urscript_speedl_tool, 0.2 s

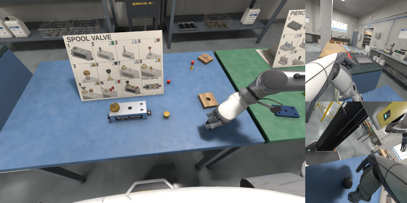R 254 519 277, -19 96 22, -80 -3 -59, 43, tips 12 10 134, 16 92 135, 7 47 80, -11 43 71. L -547 247 234, -14 66 74, 98 18 3, 104, tips 9 10 133, 25 -112 135, 6 -113 135, -11 -113 131. Base. Head -6 54. Camera 577, 0 81 59, 100 0 0

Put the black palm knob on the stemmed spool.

speedl(in_tool([-0.002, 0.005, 0.004, 0.00, 0.00, 0.00]), a=5) # right
rq_move(148) # right
set_thumb([0.000, 0.000, 0.000]) # right
set_index([0.000, 0.000, 0.000]) # right
set_middle([0.000, 0.000, 0.000]) # right
set_ring([0.000, 0.000, 0.000]) # right
speedl(in_tool([0.000, 0.000, 0.000, 0.00, 0.00, 0.00]), a=5) # left
rq_move(0) # left
set_thumb([0.000, 0.000, 0.000]) # left
set_index([0.000, 0.000, 0.000]) # left
set_middle([0.000, 0.000, 0.000]) # left
set_ring([0.000, 0.000, 0.000]) # left
set_base([0.000, 0.000, 0.00])
set_head([0.00, 0.00])
